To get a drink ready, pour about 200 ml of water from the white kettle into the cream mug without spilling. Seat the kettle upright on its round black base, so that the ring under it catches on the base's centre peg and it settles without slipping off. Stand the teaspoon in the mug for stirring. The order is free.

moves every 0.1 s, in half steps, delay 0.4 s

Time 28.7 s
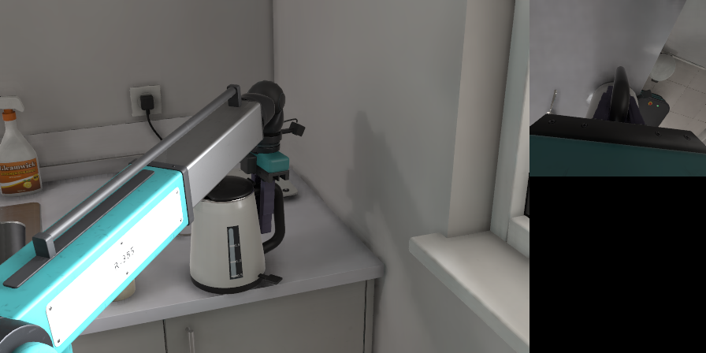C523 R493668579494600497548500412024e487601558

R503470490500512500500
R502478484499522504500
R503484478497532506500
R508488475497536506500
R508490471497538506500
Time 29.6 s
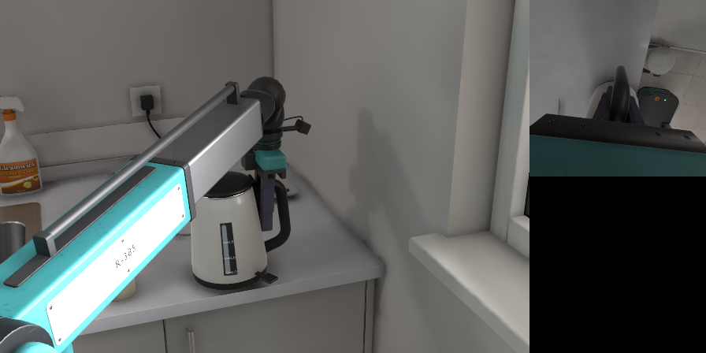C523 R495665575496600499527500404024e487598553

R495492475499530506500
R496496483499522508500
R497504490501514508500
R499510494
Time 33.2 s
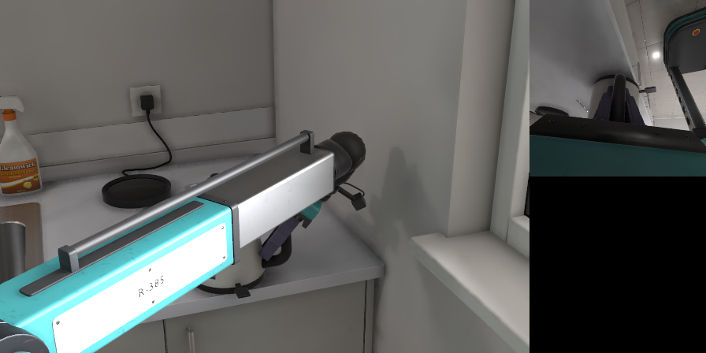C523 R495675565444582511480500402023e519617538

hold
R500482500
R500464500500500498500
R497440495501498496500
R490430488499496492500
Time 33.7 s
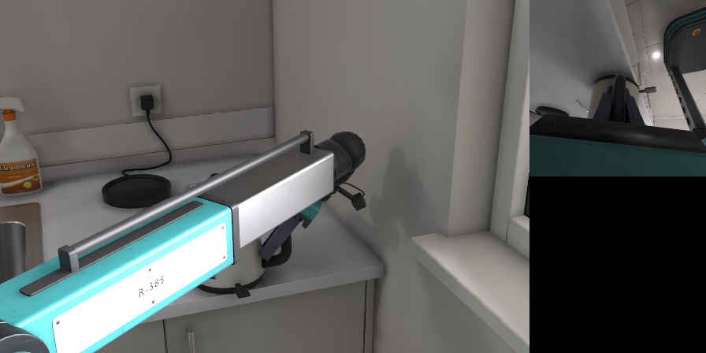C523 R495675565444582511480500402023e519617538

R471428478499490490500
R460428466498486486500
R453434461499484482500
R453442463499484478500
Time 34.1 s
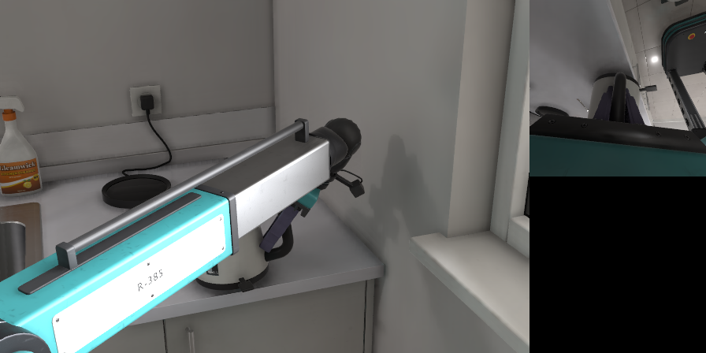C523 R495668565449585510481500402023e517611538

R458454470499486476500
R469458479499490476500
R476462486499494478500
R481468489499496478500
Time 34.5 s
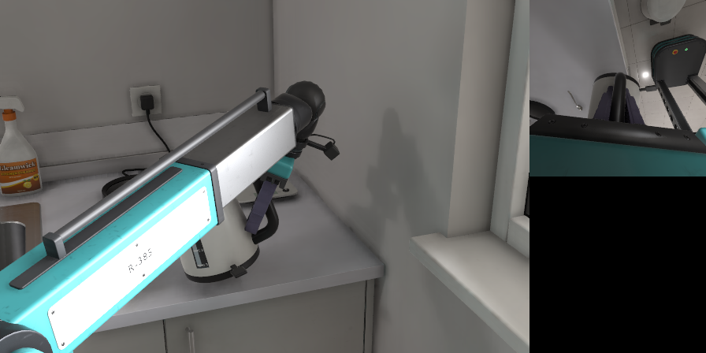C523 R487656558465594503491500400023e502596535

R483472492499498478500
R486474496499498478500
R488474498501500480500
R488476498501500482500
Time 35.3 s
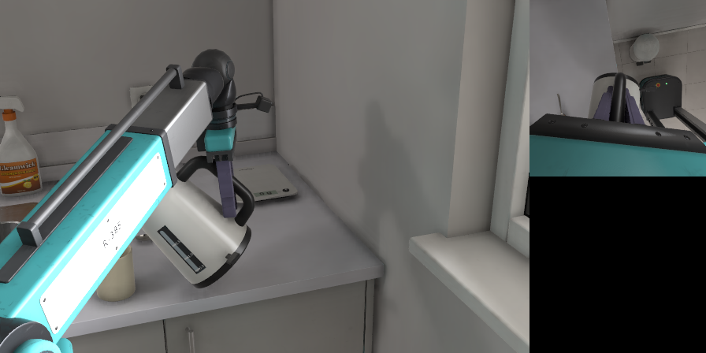C523 R479646553509600500499500400023e466582531

R498490498501500504500
hold
hold
R492488499500500498500
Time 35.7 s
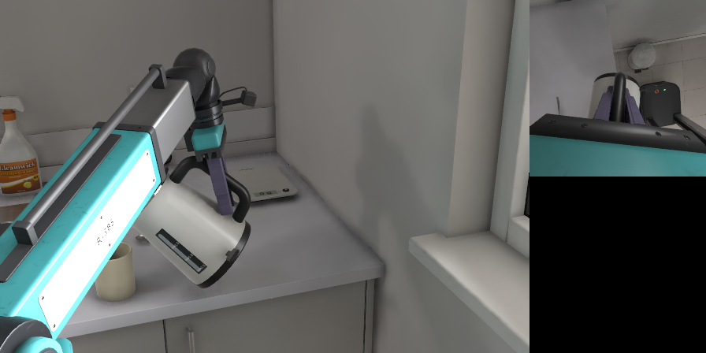C523 R478645553517599500499500400023e459582530

R486486498499500490500
R478482499500500484500
R474480498501500482500
R476480499501500482500
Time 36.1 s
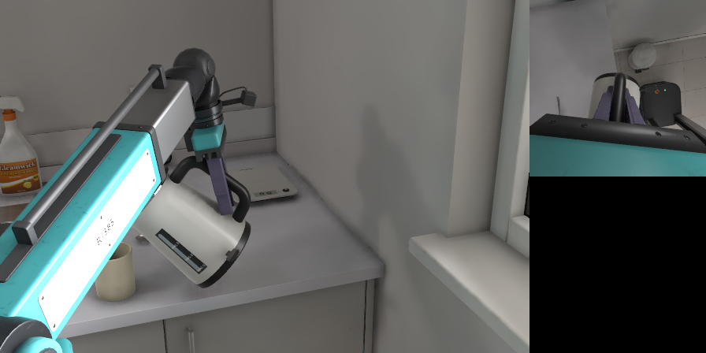C523 R478645553517599500499500400023e459582530

R478478499501502482500
R480474499500500484500
R478470499500500484500
R478464499501500482500
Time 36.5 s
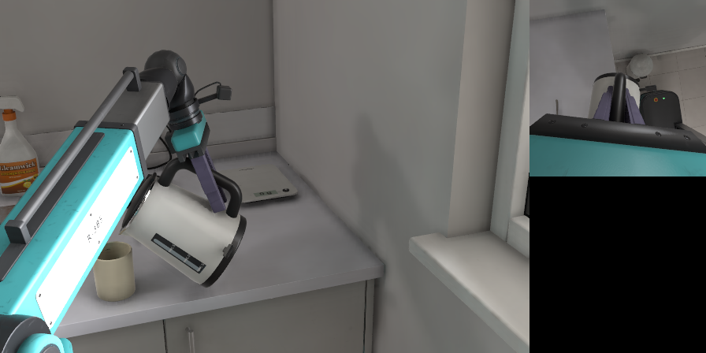C523 R474643553532595500499500400023e448583530

R480462499501500480500
R482468499500500486500
R486474498499500490500
R492480499501500494500
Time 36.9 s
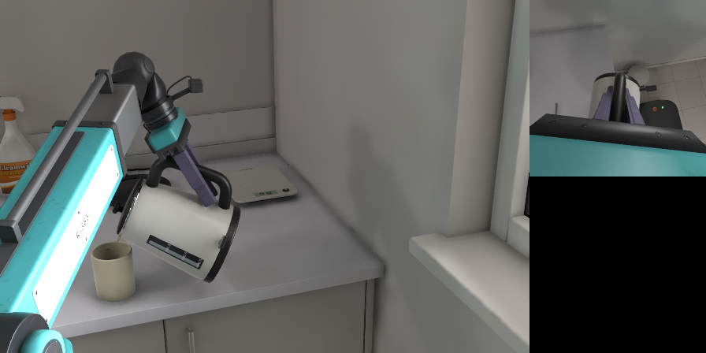C523 R470639553546589500499501400023e436583529

R492484499501500494500
R492484499501500494500
R492484499499500496500
R494486499500500498500
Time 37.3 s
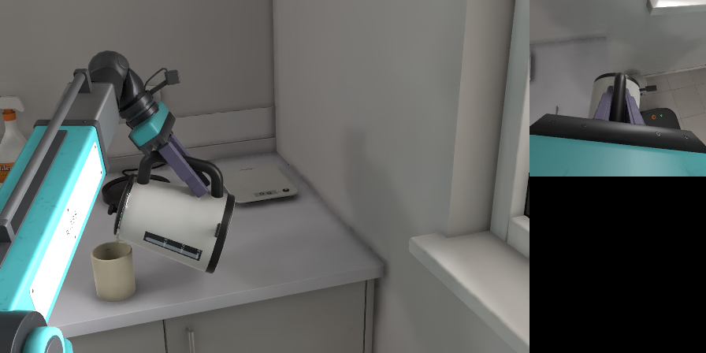C523 R467634553556583500499500400023e427583529

R496488497500500498500
R496488497501500496500
hold
R494490499500500498500
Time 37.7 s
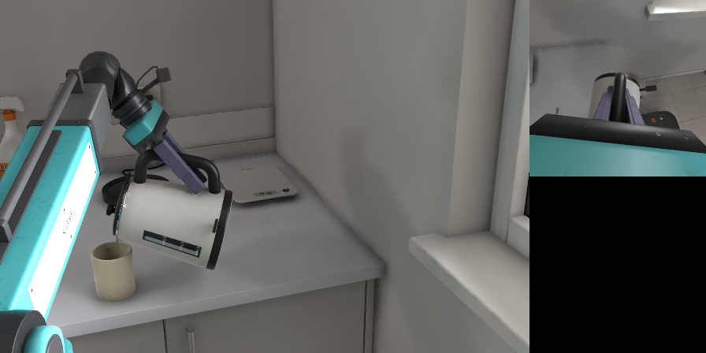C523 R466632553560580500499501400023e423583529

R496490499
R496488499500500498500
R496488499
R496490497500500498500
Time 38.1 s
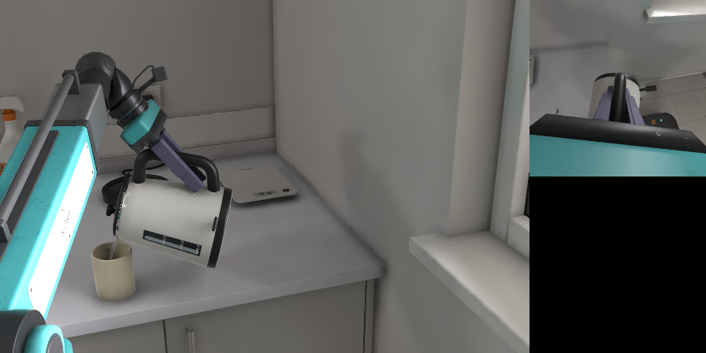C523 R466632553562579500499501400023e422583529

R496490497500500498500
R494490499500500498500
R494488499500500498500
hold
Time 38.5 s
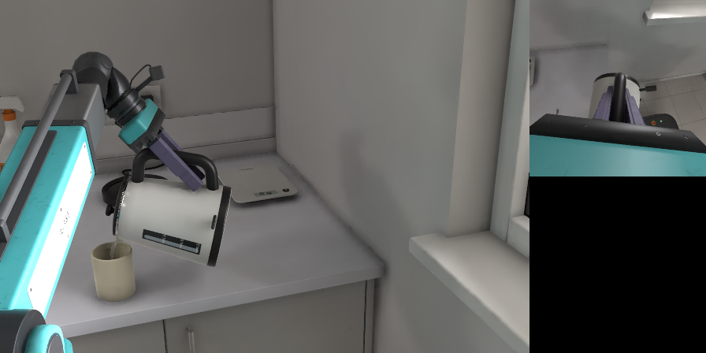C523 R465631554563578500499501400023e421583529

R496488497500500498500
R496490499500500498500
R494490499500500498500
R494490499500500498500
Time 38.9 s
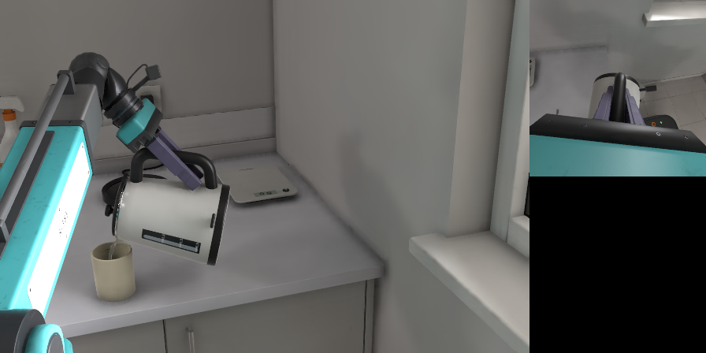C523 R465630553564577500499501400023e420583529

R496488497
R496488497500500498500
R496490497500500498500
R496490499500500498500
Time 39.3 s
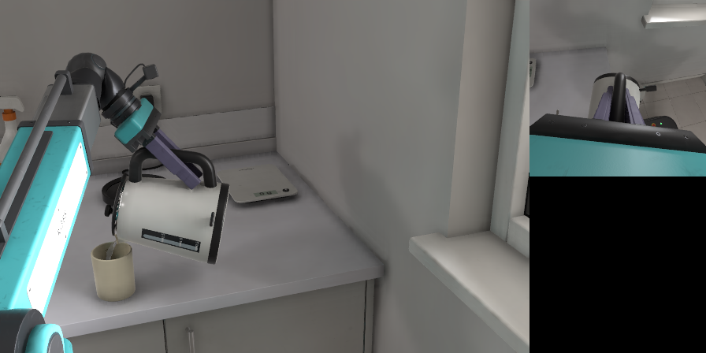C523 R464630554565576500499501400023e418583529

R496490499500500498500
R496490499500500498500
R496490497500500498500
hold
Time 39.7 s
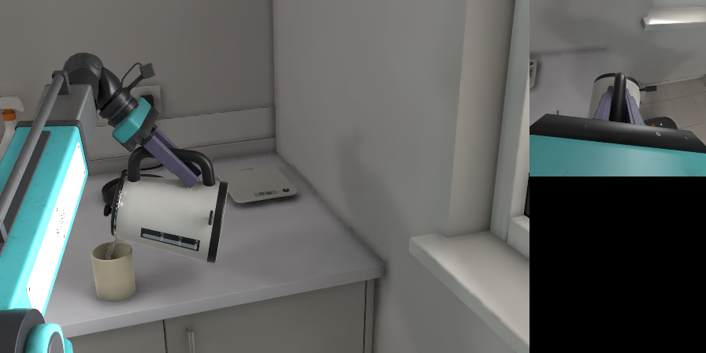C523 R464629553566575500499501400023e417583529

hold
hold
hold
hold
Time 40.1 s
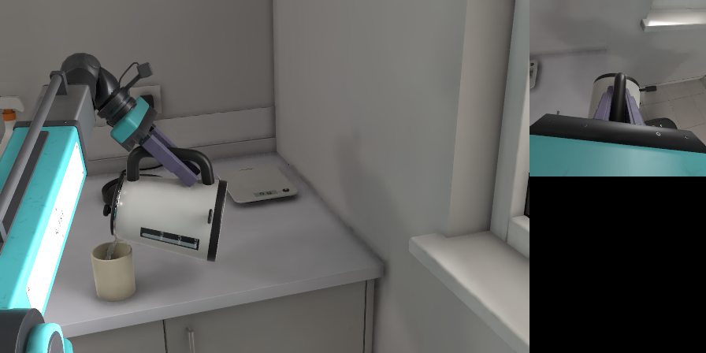C523 R463628553568574500499501400023e416583529

R498492500500500498500
R498490500501500496500
R496490499501500494500
R496490499
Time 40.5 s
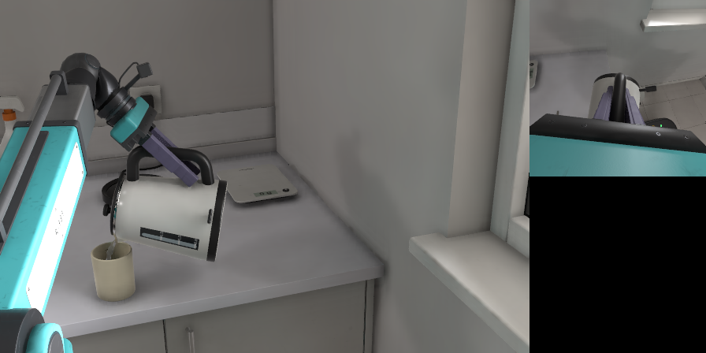C523 R463628553568574500499501400023e416583529

R494490499500500498500
R496490499500500498500
R496490497
R496490497498500498500
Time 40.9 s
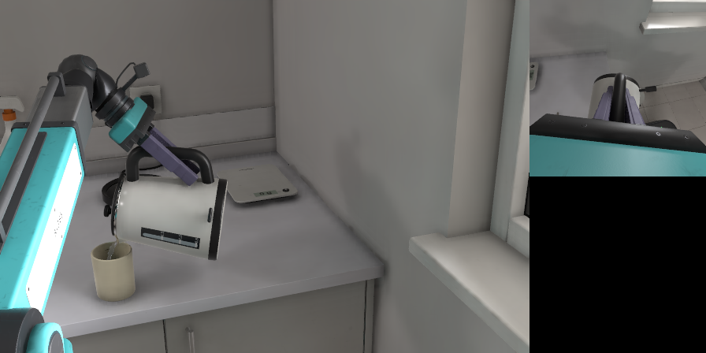C523 R463628554569572500499501400023e415584529

R494490499498500498500
R494490499501500496500
hold
R496490497500500498500
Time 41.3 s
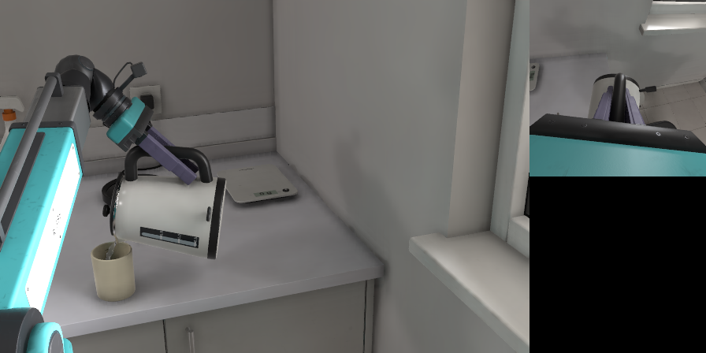C523 R463627554570571500499501400023e414584529

R496490499500500498500
R496490499
R496492497501500496500
R496490497
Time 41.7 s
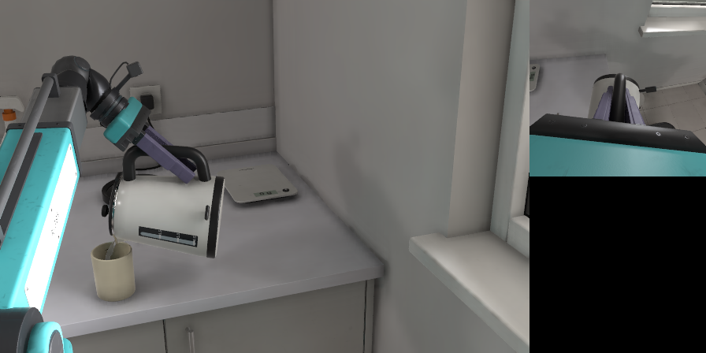C523 R462627554572570500499501400023e413584529

hold
hold
hold
hold
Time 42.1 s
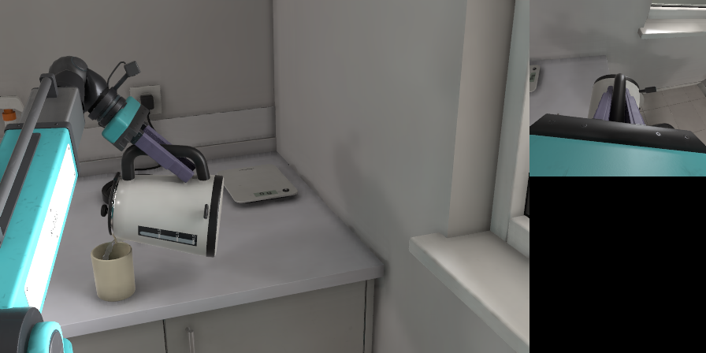C523 R462626553573568500499501400023e412584529

hold
hold
hold
R498496500
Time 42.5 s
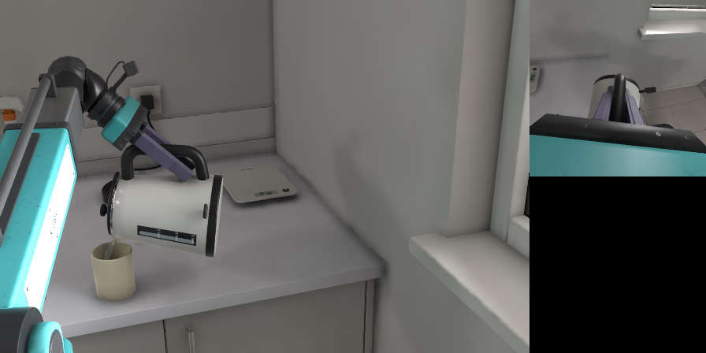C523 R461626554573568500499501400023e411584529

R504502499499500506500
R512512498500500514500
R523522497501500520500
R529530498500500526500
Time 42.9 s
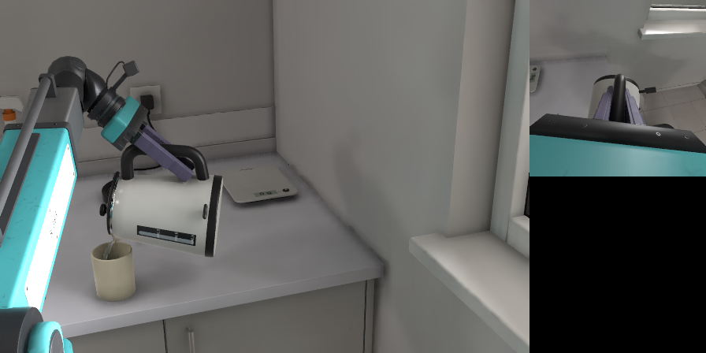C523 R461626554573568500499501400023e411584529

R529534498500500530500
R529536498502500531500
R527532498502500531500
R523526497500500532500
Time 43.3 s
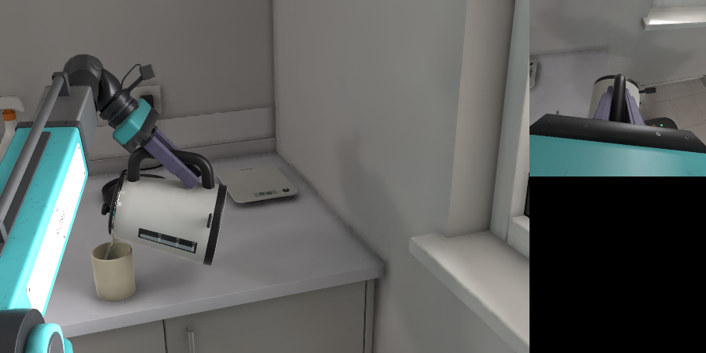C523 R465630553565576500499501400023e417584529

R522518499500500532500
R522514499501500533500
R520510499501500533500
R518508499500500532500
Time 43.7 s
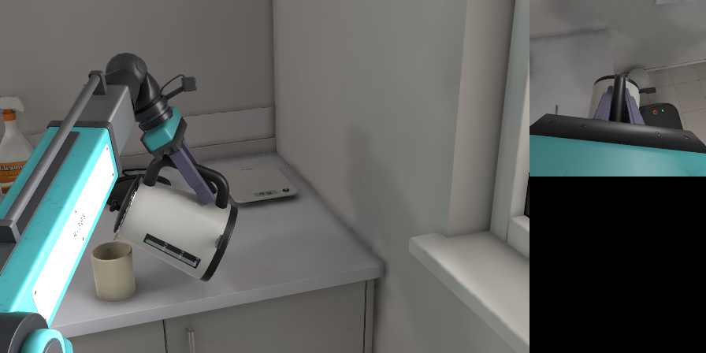C523 R471639553546589500499501400023e433583529

R516508498499500534500
R516510498501500536500
R514510498501500538500
R510510499500502540500
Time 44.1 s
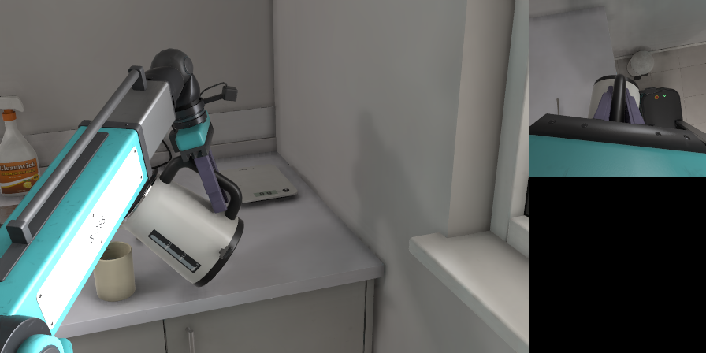C523 R476643553524597501499501400023e450582529

R501510508500504542500
R493508521502506543500
R479504546503512539500
R466504570504520531500
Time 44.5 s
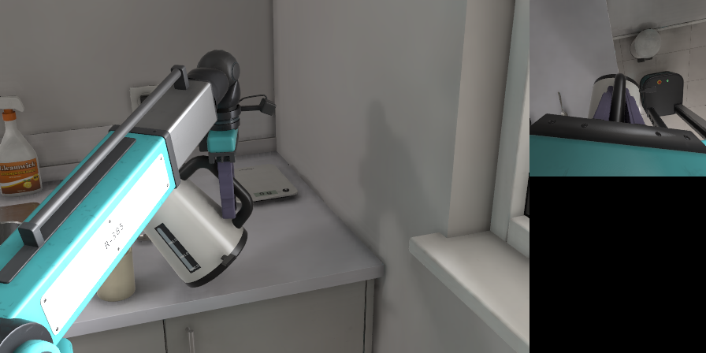C523 R479647553500600500499500400022e468583530

R453502590503526525500
R446500597503528521500
R443496601504528517500
R441494603506528515500
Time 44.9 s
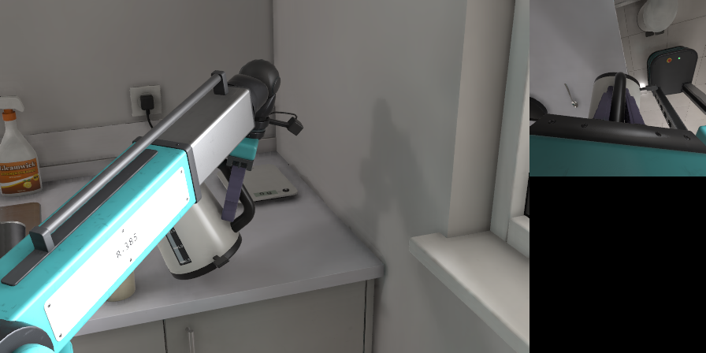C523 R478650558476597502493500400023e483587535

R441494603506528515500
R441494601506528515500
R441494601508528515500
R439494601508526515500
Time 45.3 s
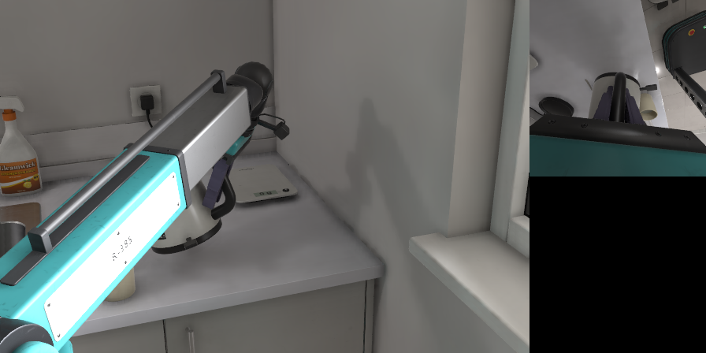C523 R467652578466593510473500404023e482591548

R439492601508526513500
R439492601509526511500
R439492601510528512500
R440492599512526514500
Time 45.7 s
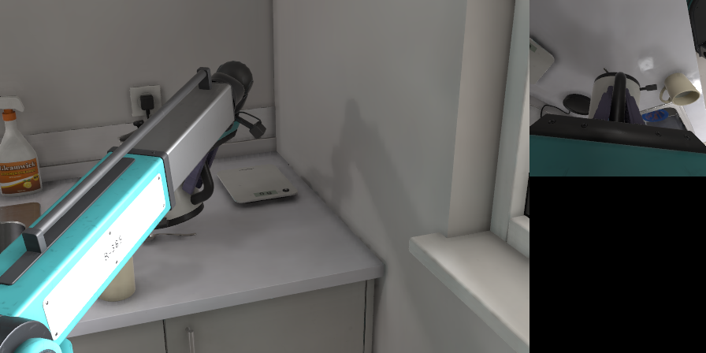C523 R456653599462591520454500411023e474593562

R440492599512526512500
R440492599512526512500
R437492600513526510500
R442492599513524510500
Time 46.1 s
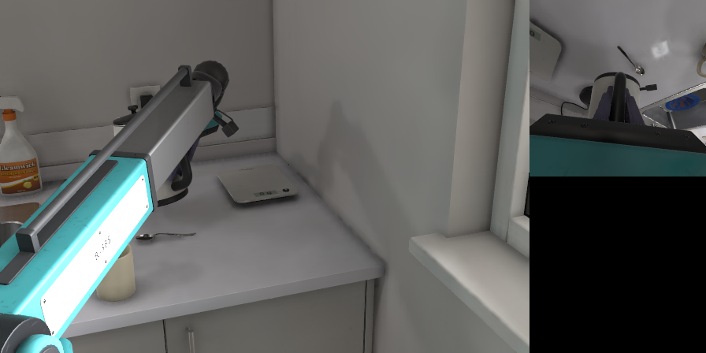C523 R442654623463587532435500424023e463595575

R447498590513522508500
R455506576511518508500
R468522552509512505500
R481532532509506505500
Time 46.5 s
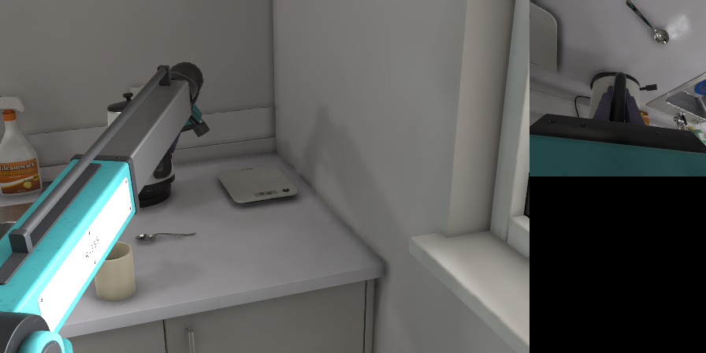C523 R429655643466584543422500438023e451598587

R494532511
R498522502
R498508498506500503500
hold
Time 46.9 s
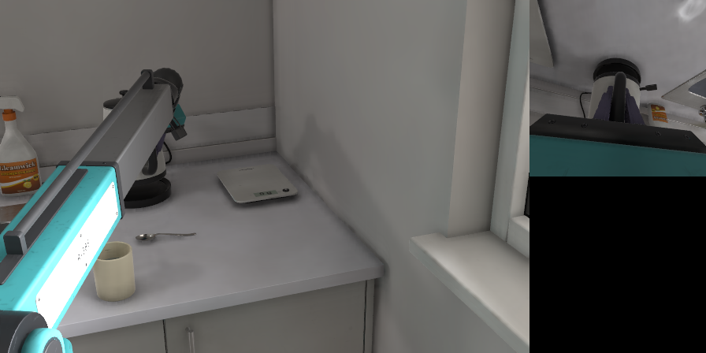C523 R421660657469582549415500447023e440603598

hold
R500488498508500503500
R500490498509500505500
R500490498
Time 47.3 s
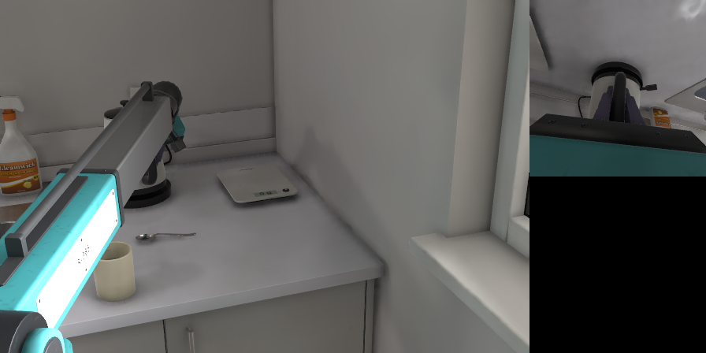C523 R420666658470581549415500447023e439609599

hold
hold
hold
R500490498508500503500
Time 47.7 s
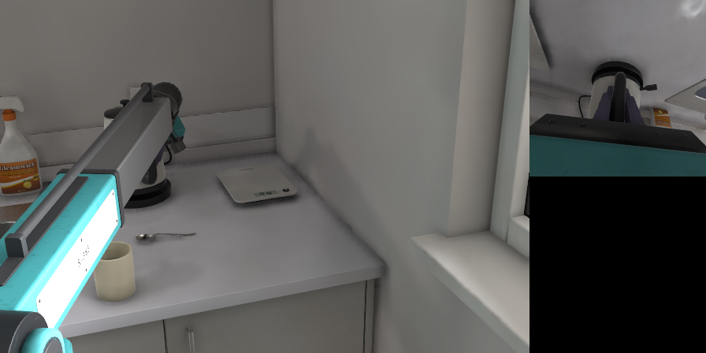C523 R420666658469580551415500448023e439610598

R498488498
R498486498
hold
hold
